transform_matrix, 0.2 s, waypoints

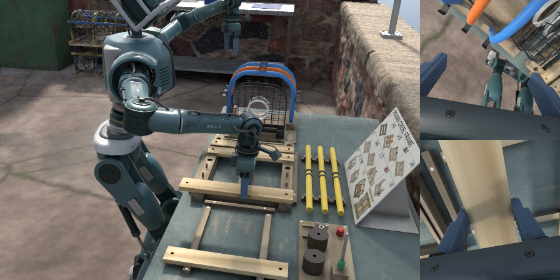R 398 -488 143, 0 0 -100, -22 -98 0, 55. L 400 362 359, 0 -1 -100, 26 -97 1, 110. Base. Camera 260 -1588 826, 2 90 -43, 100 -2 2
right matrix: 0.976 -0.218 -0.001 0.398 -0.218 -0.976 -0.003 -0.488 0.000 0.003 -1.000 0.143; gripper: 0.055
left matrix: 0.965 0.261 -0.002 0.400 0.261 -0.965 -0.006 0.362 -0.004 0.005 -1.000 0.359; gripper: 0.110
base: 0.000 0.000 0.000

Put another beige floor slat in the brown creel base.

right matrix: 0.979 -0.201 -0.002 0.420 -0.201 -0.979 0.001 -0.392 -0.003 -0.001 -1.000 0.149; gripper: 0.045
left matrix: 0.968 0.252 -0.002 0.400 0.252 -0.968 -0.006 0.363 -0.003 0.006 -1.000 0.359
base: 0.000 0.000 -0.001
